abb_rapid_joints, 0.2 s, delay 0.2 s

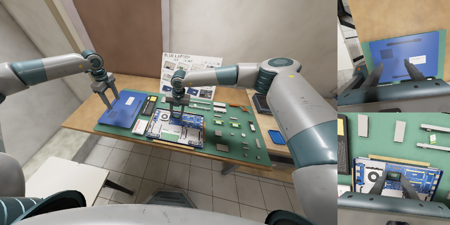R joints 91 15 -106 94 -90 74 -93, 593 -7 47, 0 0 -100, -15 -99 0, 51. L joints 93 57 -97 99 -89 85 -56, 606 382 119, 0 0 -100, 99 -15 0, 76. Torso joints 732. Base. Camera 134 8 604, 65 5 -76, 8 -100 0
T_ROB_R: MoveAbsJ [91.2,15.2,-105.6,94.1,-90.1,74.4,-92.8], vmax, fine, tool0;
T_ROB_R: g_MoveTo 51.2;
T_ROB_L: MoveAbsJ [93.1,56.9,-97.1,99.1,-89.1,85.4,-56.3], vmax, fine, tool0;
T_ROB_L: g_MoveTo 76.5;
Set_torso [731.9];
Set_base [0.0,0.0,0.0];

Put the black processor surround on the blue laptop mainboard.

T_ROB_R: MoveAbsJ [90.5,15.1,-105.9,93.4,-90.3,74.2,-92.9], vmax, fine, tool0;
T_ROB_R: g_MoveTo 48.3;
Set_base [0.0,-0.1,0.0];
